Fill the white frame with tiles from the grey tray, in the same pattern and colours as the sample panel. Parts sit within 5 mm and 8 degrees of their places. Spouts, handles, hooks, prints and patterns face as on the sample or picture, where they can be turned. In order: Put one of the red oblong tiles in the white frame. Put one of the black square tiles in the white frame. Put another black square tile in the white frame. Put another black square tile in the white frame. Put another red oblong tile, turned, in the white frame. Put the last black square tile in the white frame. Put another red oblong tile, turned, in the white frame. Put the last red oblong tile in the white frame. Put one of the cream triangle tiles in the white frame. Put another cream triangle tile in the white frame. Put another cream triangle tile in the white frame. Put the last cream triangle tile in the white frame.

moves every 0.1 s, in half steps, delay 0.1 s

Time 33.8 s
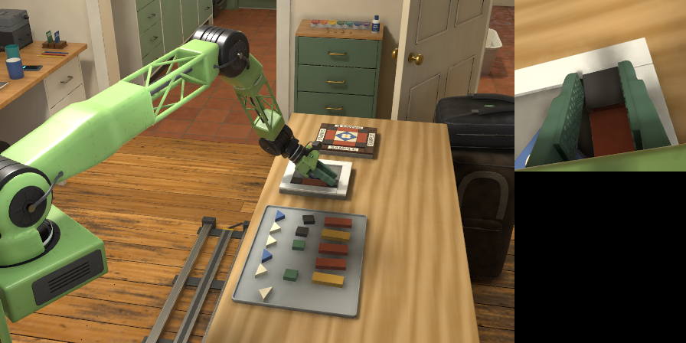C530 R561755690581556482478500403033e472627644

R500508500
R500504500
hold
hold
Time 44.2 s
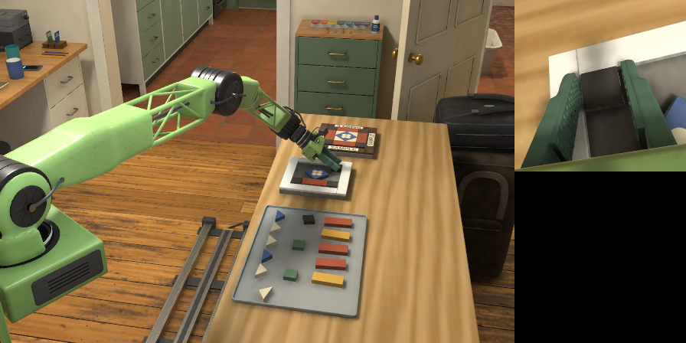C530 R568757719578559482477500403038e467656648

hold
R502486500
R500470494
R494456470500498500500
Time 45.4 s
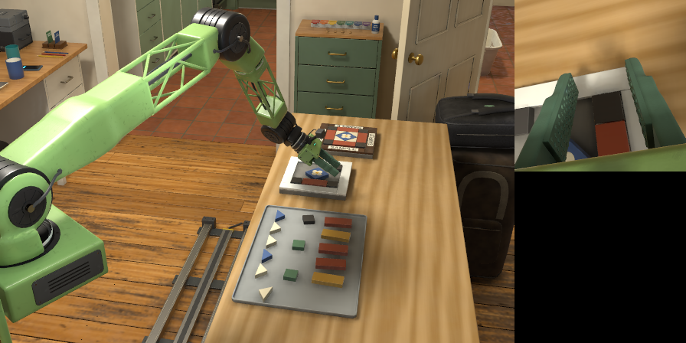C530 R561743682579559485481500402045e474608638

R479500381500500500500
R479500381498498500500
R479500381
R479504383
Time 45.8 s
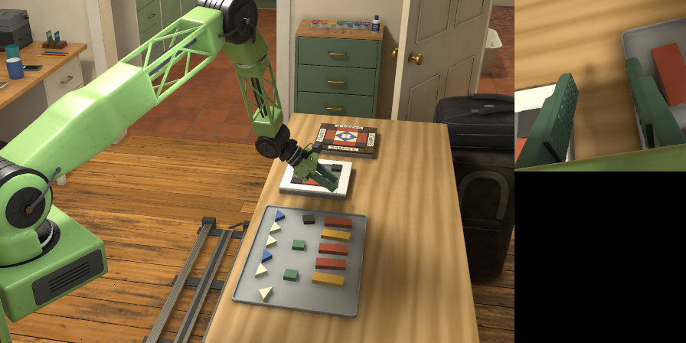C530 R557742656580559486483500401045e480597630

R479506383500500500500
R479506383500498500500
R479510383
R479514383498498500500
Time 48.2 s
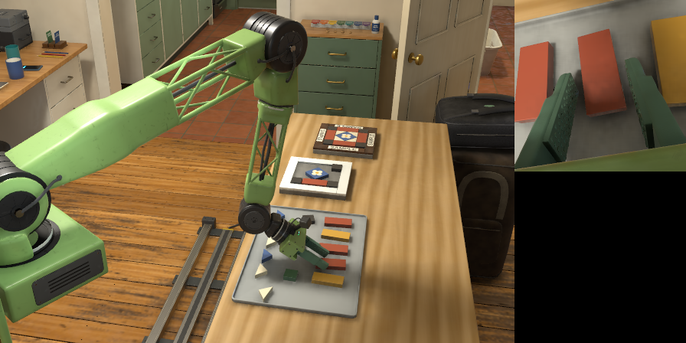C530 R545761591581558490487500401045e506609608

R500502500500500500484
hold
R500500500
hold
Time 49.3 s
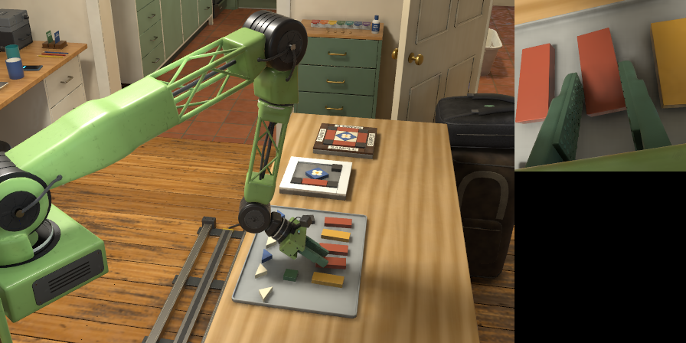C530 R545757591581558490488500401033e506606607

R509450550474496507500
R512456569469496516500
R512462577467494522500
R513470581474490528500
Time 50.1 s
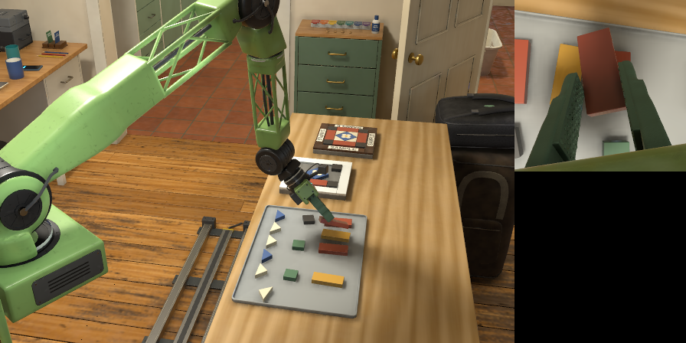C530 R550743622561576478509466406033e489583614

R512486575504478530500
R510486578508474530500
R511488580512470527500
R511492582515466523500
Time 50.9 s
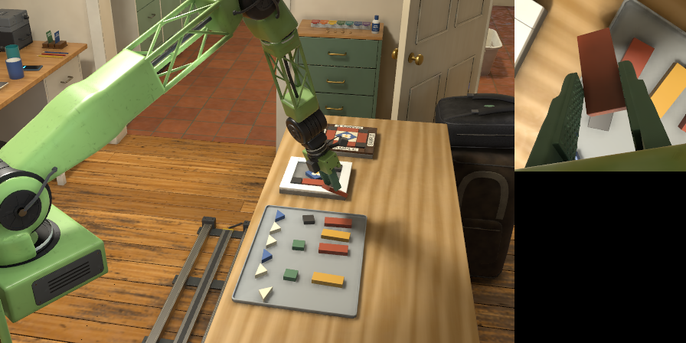C530 R555739657534592517558493419033e492579609

R510508578524464505500
R510506568522466503500
R512504563520470501500
R510508566522468499500
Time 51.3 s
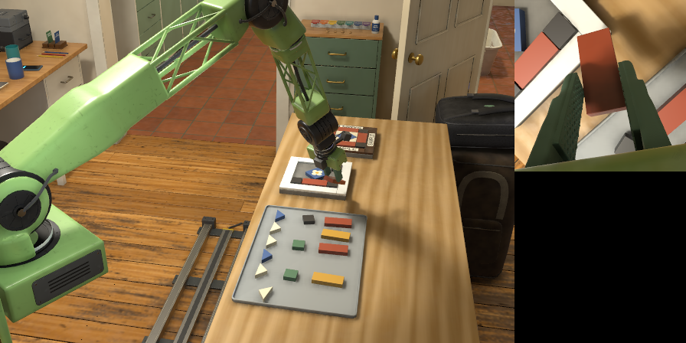C530 R557740673525588539576507436033e496585608

R508512574526466497500
R510516576529466490500
R510520574529466486500
R510526570529470482500
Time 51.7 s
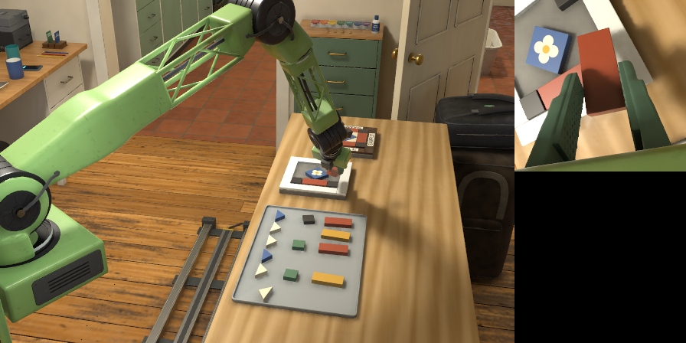C530 R559742690518577561591512459033e500597610

R508530564529476478500
R505532552525482479500
R504534542521486481500
R501534526513490485500
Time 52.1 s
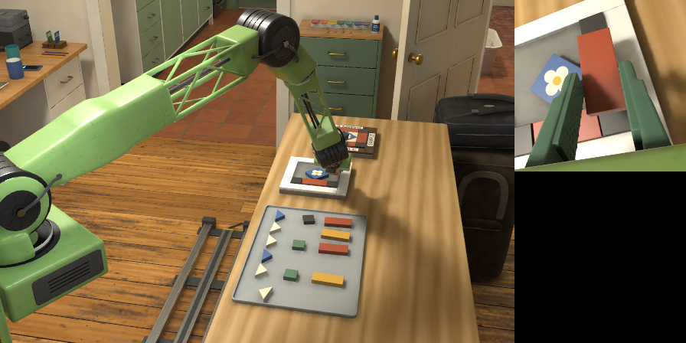C530 R561748702518561577597503475033e503611613

R499534514508496492500
R498520506504498496500
R498510500
hold
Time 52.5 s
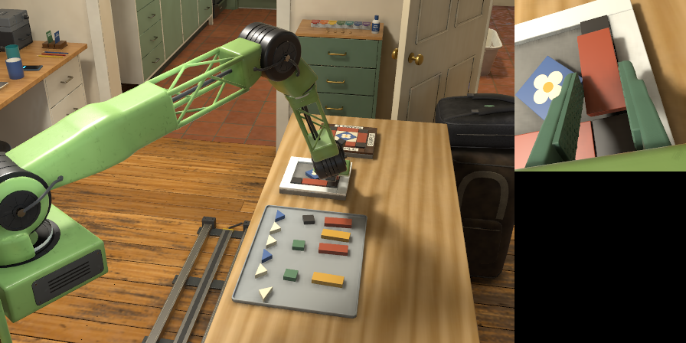C530 R561752704519558580597500477033e503617614

hold
R500502500
hold
hold
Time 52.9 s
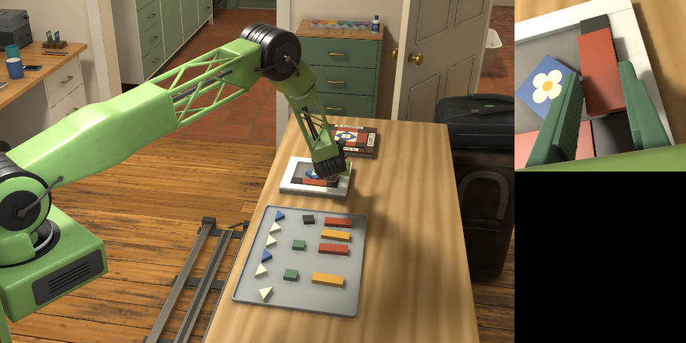C530 R560753704519558579597500477033e503617614

R498500500
R498502502
R498506502
R500508502
R500508500
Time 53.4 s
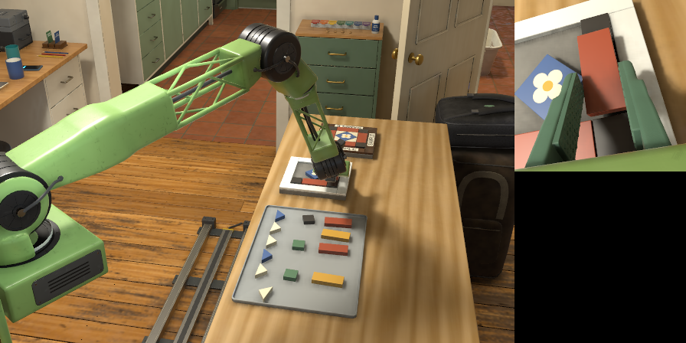C530 R560754705519558579597500477033e503618614

R500508500
R500510500
R500510500
R500510498
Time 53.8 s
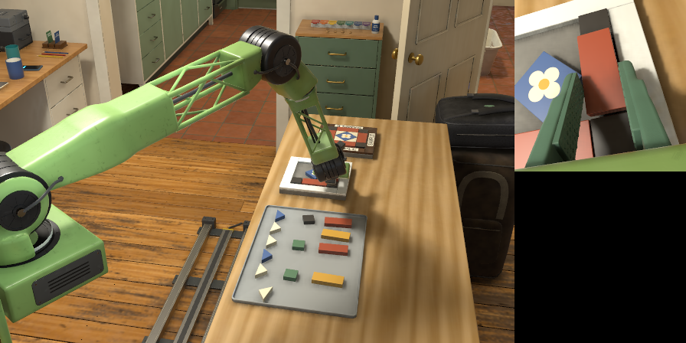C530 R560755705519558579597500477033e503620614

R502508498
R502506500
hold
hold
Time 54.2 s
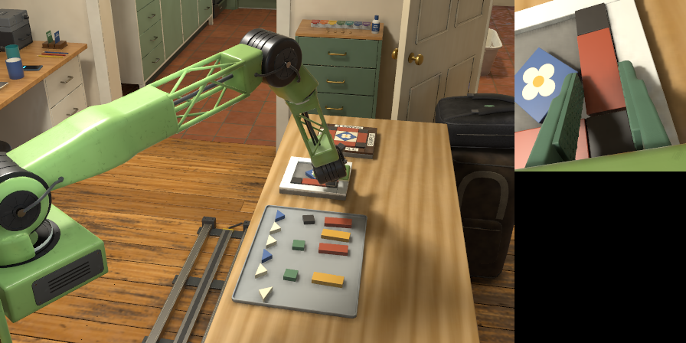C530 R561757705519558579597500477033e504621614

R500502500500500500510
R500502500500500500505
hold
hold
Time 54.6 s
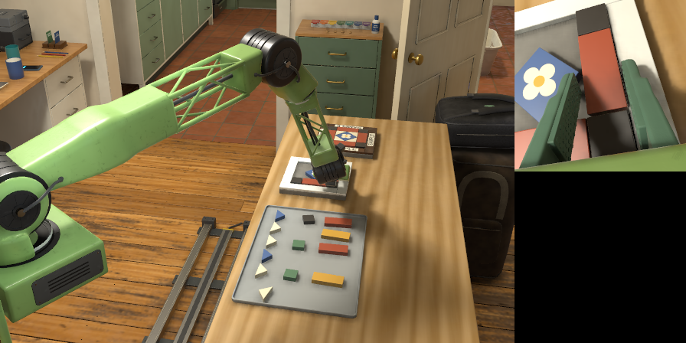C530 R561757705519558580597500477038e504621614

hold
hold
R500486500
R498470498498500502500
R493464488491504513500
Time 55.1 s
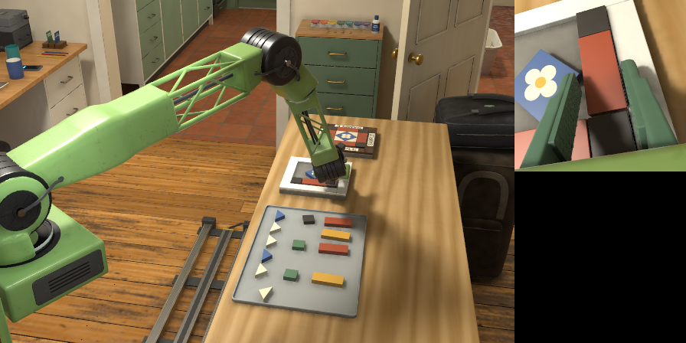C530 R560754704519558579597500477038e503618614

R491472477483510521507
R488482467477516523500
R486492461471520526500
R486494459471526522500
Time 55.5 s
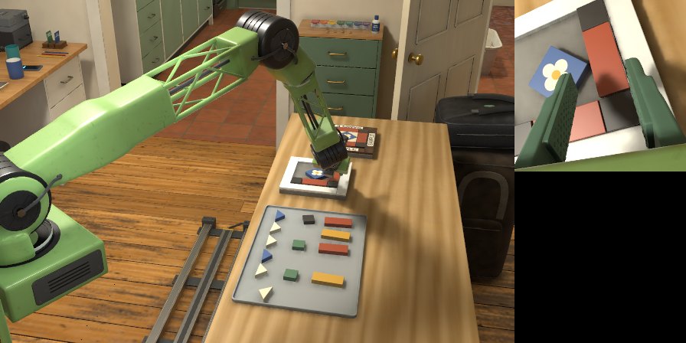C530 R558750698515573567593512466045e501607613

R485496457471530516500
R481498453471532510500
R483498451472536504500
R481500447472540502500
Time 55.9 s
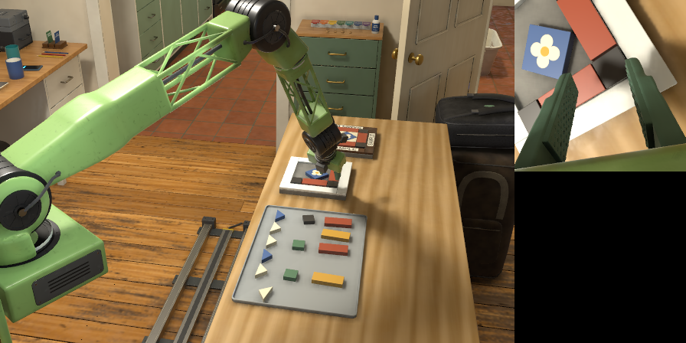C530 R555749688523586546581510442045e495597615

R479502447474540499500
R481502453478534495500
R484504461484526495500
R486504469488522493500
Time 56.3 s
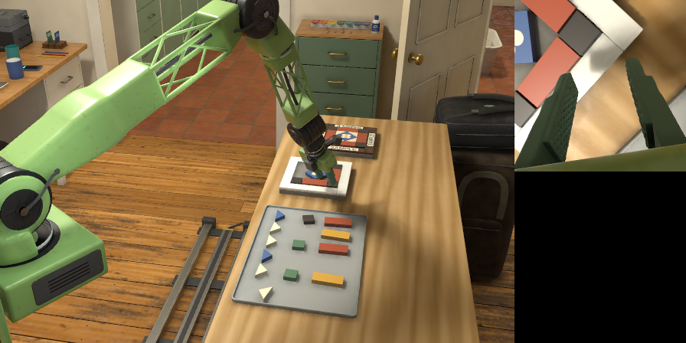C530 R551749678533591525564498423045e489592619

R488502471488520493500
R486502465487526491500
R483502453485534487500
R481502449487534481500
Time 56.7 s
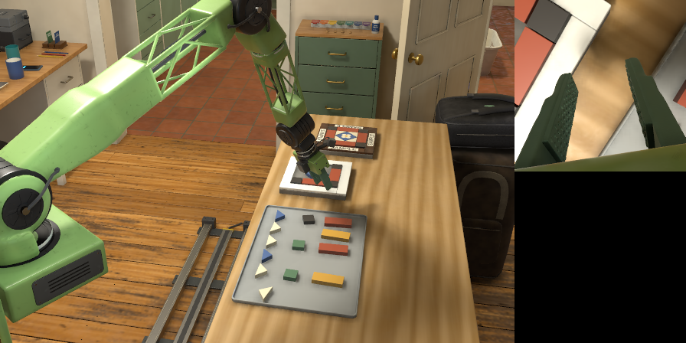C530 R548749670544590509547486413045e484591623

R481502451491530477500
R481502455495526474500
R484504459502522474500
R484504459506518472500
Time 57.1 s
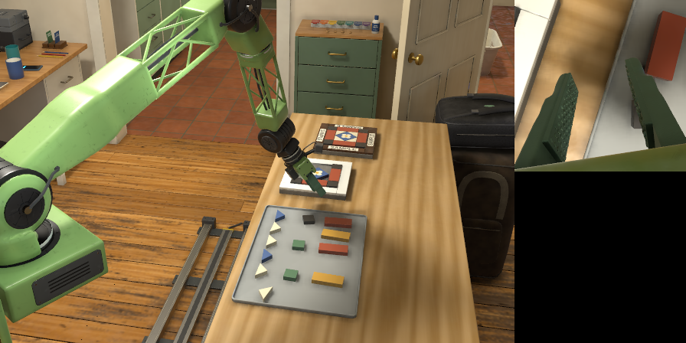C530 R544749660560580497525478406045e479592628

R484506459510516471500
R482508461516514473500
R484510459523512475500
R484512461525508481500
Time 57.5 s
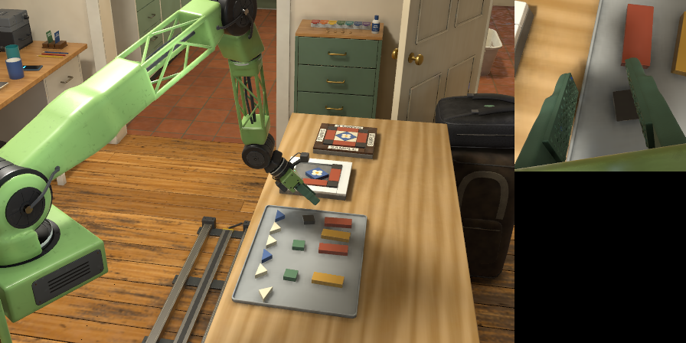C530 R541751652574567499512486402045e477596631

R486516469525504485500
R491518477520502491500
R493520486512502495500
R496514492506502498500
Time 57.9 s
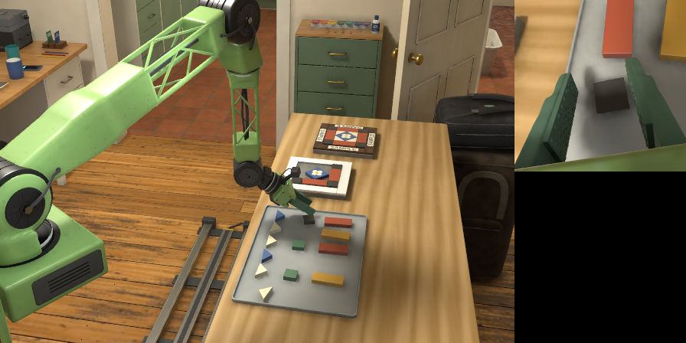C530 R538754646579561507509499400045e479601631

hold
hold
hold
hold
R502506500
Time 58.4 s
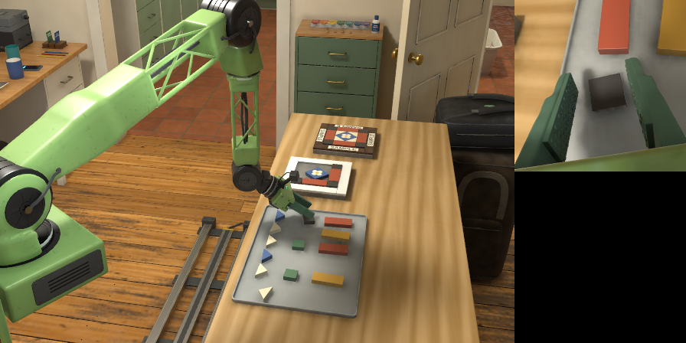C530 R538755646579560507509500400045e480602631

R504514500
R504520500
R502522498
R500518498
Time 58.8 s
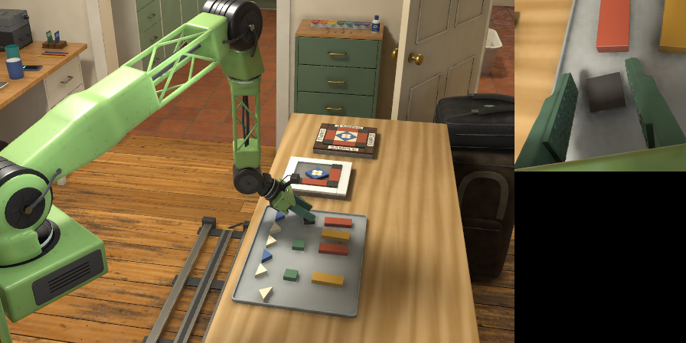C530 R539759646579560507508500400045e481606632

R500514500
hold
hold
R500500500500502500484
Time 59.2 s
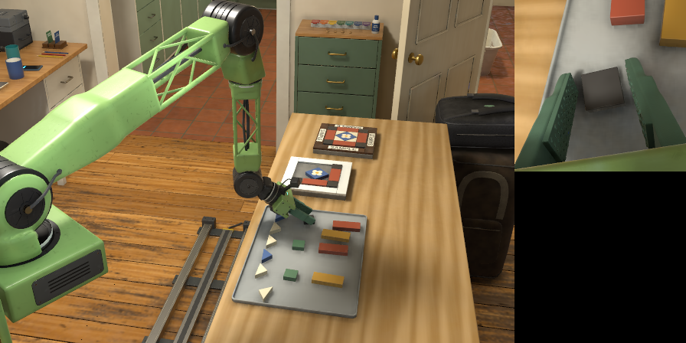C530 R539761646579560507508500400045e481607632

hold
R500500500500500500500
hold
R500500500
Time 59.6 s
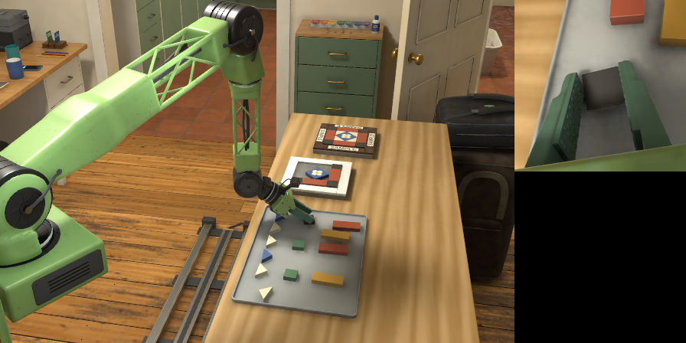C530 R539761646579560506508500400033e481607632

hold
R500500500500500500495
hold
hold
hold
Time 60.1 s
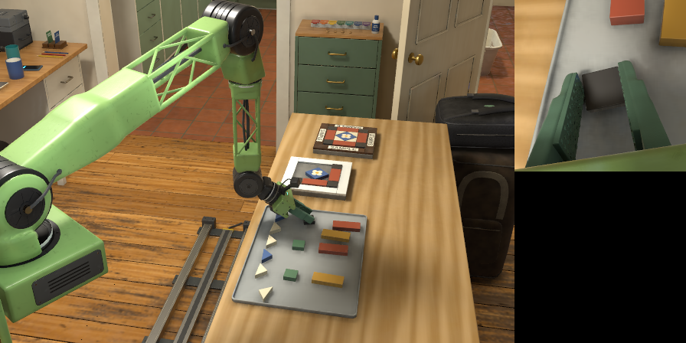C530 R539761646579560506508500400033e481607632

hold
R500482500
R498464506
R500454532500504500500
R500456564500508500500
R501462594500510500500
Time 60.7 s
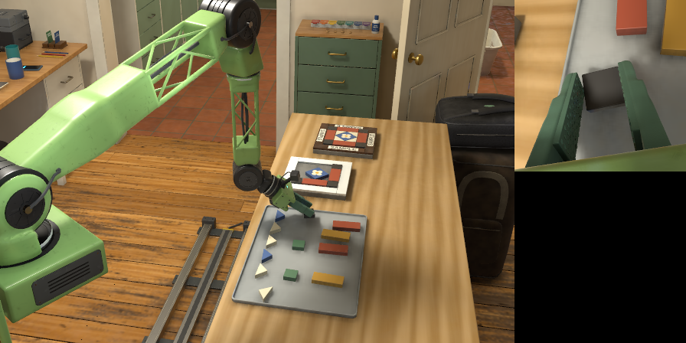C530 R539753651580560505506500400033e476600634

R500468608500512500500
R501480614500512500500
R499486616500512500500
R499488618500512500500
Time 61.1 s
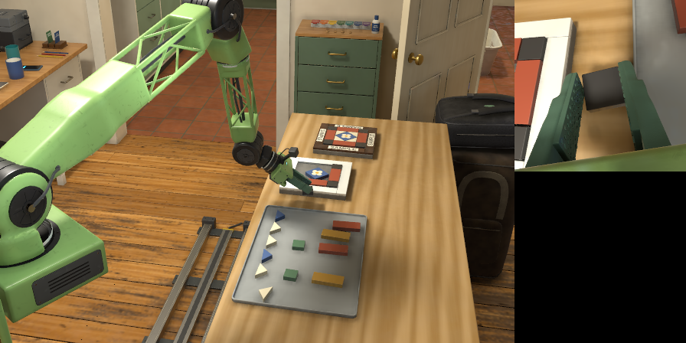C530 R539747674580561498497500400033e465602642

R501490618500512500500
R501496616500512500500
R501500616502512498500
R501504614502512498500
